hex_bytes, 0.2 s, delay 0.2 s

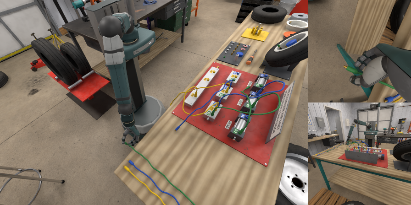R -223 765 322, -55 64 -54, 75 66 2, 27, tips 15 26 124, 23 67 125, 6 68 125. Base. Camera 1570, -7 78 62, 100 8 0

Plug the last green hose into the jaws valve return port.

7FE7FA800800800800C768038457FE8007CC8008007BF800800800800
